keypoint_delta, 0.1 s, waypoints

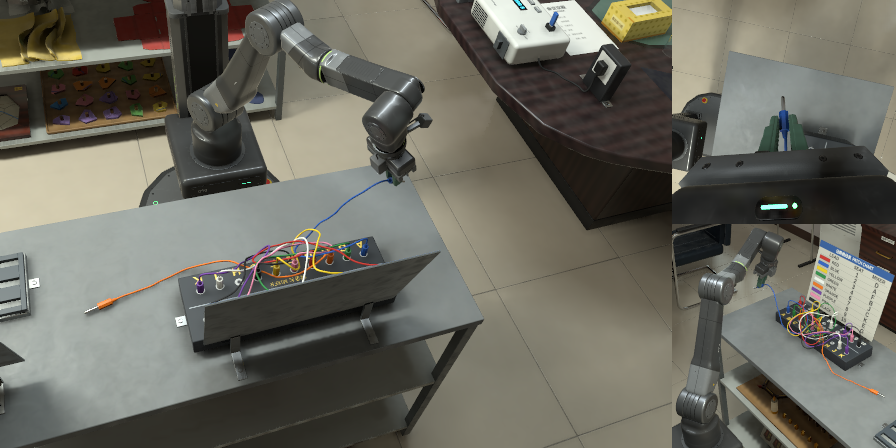R 254 1033 934, 26 95 19, 59 0 -80, 14. Base. Camera 1232, 9 79 60, 99 -12 0

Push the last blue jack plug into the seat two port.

R482482509479508475467508500 B500499500
